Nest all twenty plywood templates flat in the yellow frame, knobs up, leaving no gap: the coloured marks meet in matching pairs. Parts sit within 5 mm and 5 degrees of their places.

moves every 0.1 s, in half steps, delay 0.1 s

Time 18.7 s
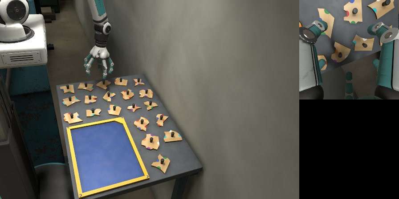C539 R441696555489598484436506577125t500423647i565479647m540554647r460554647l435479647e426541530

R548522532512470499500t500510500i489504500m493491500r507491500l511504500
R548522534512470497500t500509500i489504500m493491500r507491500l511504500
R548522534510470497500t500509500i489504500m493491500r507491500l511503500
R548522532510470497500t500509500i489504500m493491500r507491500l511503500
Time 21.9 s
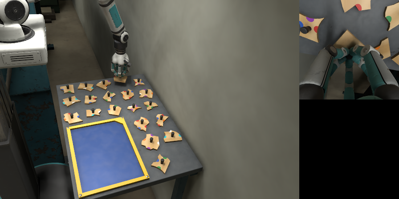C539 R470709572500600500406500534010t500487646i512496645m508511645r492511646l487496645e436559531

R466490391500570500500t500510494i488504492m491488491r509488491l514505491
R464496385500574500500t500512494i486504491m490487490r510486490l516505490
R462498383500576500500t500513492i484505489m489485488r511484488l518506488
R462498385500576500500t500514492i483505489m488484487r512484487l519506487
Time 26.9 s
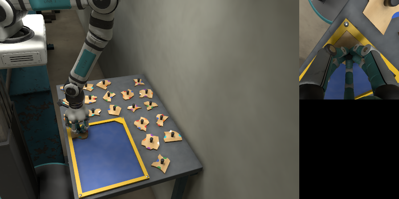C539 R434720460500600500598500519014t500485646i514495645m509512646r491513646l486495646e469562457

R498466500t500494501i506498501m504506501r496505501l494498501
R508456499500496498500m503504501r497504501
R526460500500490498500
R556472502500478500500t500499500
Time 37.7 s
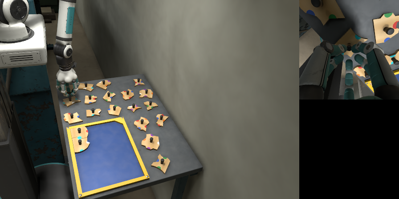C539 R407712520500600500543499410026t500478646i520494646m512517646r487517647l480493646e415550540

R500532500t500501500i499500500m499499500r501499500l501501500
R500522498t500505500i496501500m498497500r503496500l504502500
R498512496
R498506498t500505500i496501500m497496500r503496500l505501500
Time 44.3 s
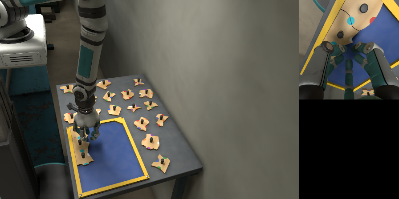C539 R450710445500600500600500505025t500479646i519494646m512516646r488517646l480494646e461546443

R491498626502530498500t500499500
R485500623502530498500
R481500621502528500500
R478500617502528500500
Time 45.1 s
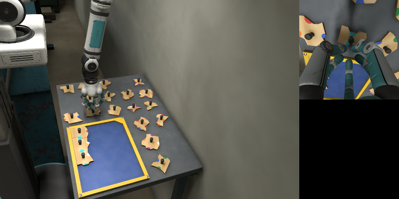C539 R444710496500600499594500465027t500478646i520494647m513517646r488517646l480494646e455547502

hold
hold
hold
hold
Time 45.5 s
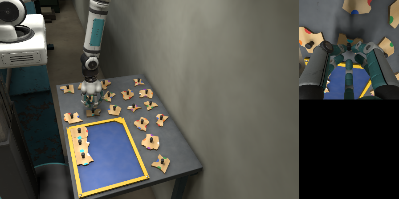C539 R443711499500600500592500462027t500478646i520494647m513517646r488517646l480494646e453547505

hold
hold
R500498496
hold
hold
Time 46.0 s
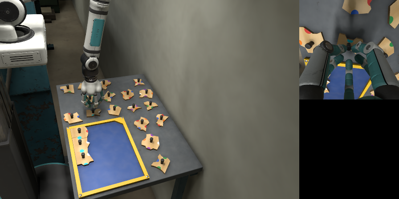C539 R443711499500600500592500462027t500478646i520494647m513517646r488517646l480494646e453547505

hold
R498516496
R498532496
R498536498
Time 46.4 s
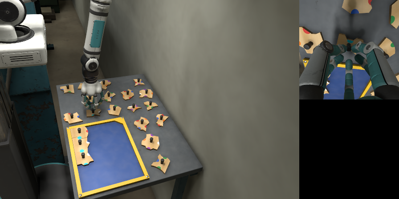C539 R443713499500600500592500462027t500478646i520494647m513517646r488517646l480494646e454549505

R500532498t500501500i498500500m499499500r501499500l501500500
R498524498t500504500i495501500m497496500r503497500l504501500
R498514498t500508500
Rt500504500i495502500m497496500r503496500l505501500
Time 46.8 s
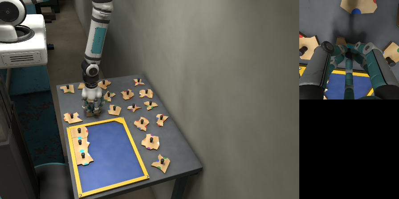C539 R443720499500600500592500462022t500481646i518494647m511515647r489515646l482494647e456556506

Rt500504500i495502500m497496500r502496500l505502500
Rt500504500m497496500r502496500l505502500
R500494498t500502499i497501498m498497498r502498498l503501498
R500478498t500507496i489503493m494491494r506491494l510503494
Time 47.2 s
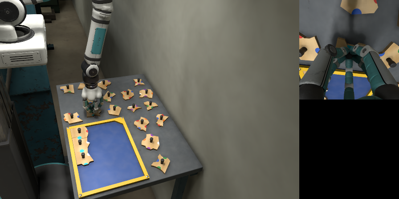C539 R443720499500600500592500462013t500486647i514496647m509512647r491512647l486495647e456557506

R500458494t500512492i482506488m489485488r511485488l517506488
R504446478t500513492i481506487m488484487r511484488l519506487
R511444457t500513492i481507487m488484487r512484487l519506487
R519460425500498500500t500513492l519506487
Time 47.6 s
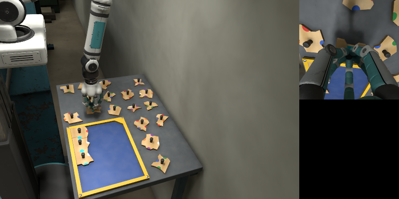C539 R444711496500600500592500462010t500487645i512496646m508510645r492511645l487496645e455549503

R527478400500496500500
R528492384498494500500
R527498378498494500500
R523500375498494500500
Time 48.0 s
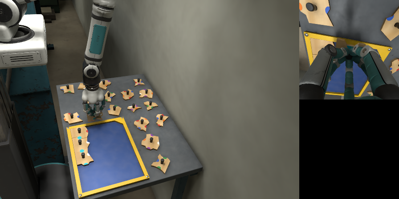C539 R450707474500600500594500465010t500487645i512496646m508510645r492511645l487496645e461543480

R519498373
R515498373498496498500
R513500373500494500500
R509500372498494500500
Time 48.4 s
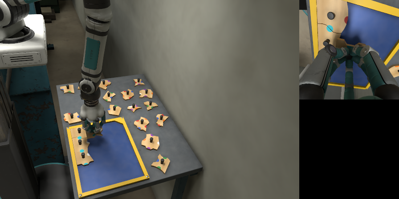C539 R454707447500600501595500469010t500487645i512496646m508510645r492511645l487496645e461542448

R505500374498494500500
R499502380498494500500
R496506387i481506487r510483487
R496508414498498500500
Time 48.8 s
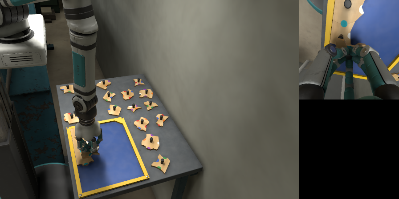C539 R454707420500600500596500473010t500487645i512496646m508510645r492511645l487496645e452543424

R496510446500498500500
R498506476500498500500
hold
hold
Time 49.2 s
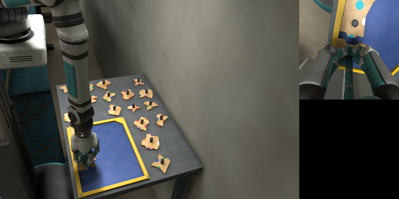C539 R454709409500600500597500474010t500487645i512496646m508510645r492511645l487496645e447545415

hold
R498498500
hold
R498508502500502500500
R498526504500506500500
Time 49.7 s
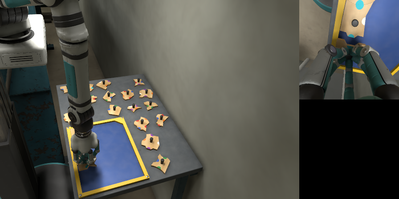C539 R454709409500600500597500474010t500487645i512496646m508510645r492511645l487496645e447545415

R498536502
R498534500
R498526502
R496520504
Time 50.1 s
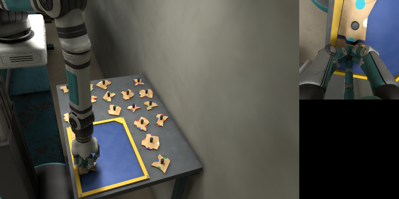C539 R454716409500600500596501471010t500487645i512496646m508510645r492511645l487496645e449551413

R496514504
R496510504
R496504502
hold
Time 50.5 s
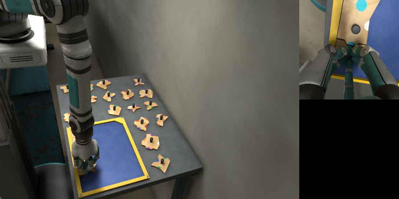C539 R453720410500600500596500472010t500487645i512496646m508510645r492511645l487496645e450555412

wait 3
Rt500514491m487485487r511484488
R498498504
hold
hold
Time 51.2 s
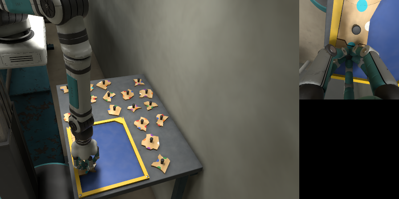C539 R453720410500600500596500471010t500487645i512496645m507510645r492511645l487496645e450555412

hold
R498500502t500507496i490503494m494492494r506491494l510503494
R498502502t500499500i499500500m500499500r500499500l501500500
Ri501500500m500501500r500501500l499500500
Rm500501500r500501500
Rt500500499i501500499r500500499l500500499
R498498500t500499499m501501499r499500499l499500499
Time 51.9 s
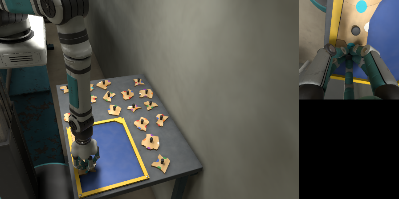C539 R453720410500600500596500471014t500486645i513496646m508512646r491513646l485495646e450555413

R498478500t500495500i504498500m503503500r497503500l496499500
R498458504500502500500t500495500m503504500r497504500l496498500
R498456522500506498500i504499500r498503500l497499500
R499464546500510500500t500498501i503499501r499502501l498499501
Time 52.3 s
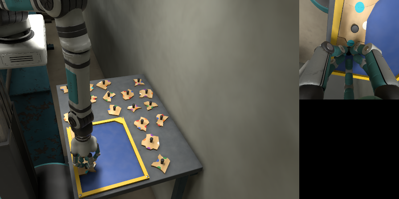C539 R453714411500600500595500470022t500481645i517494646m511515646r489515645l482494645e449551413

R500476580500518500500i503499501m501502501l498500501
R500486608500526500500t500499501m501501501
R497494624500530500500
R493498630500530500500r500501500
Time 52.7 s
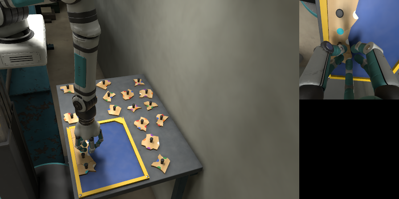C539 R453710430500600500590500456025t500479646i520493646m512517646r488517646l480494646e454546426

R488500632500530500500
R486500631502532498500
R482498631502532498500
R481498629502530500500
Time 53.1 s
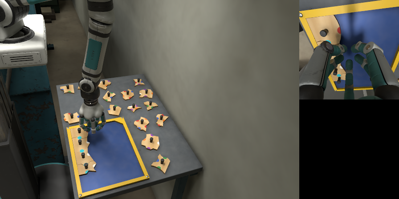C539 R451710458500600499577499436026t500479646i520493646m512517647r488517646l480494646e463546454

R477500627502530500500
R475500627502532498500
R473498626502532498500
R471498626502530500500
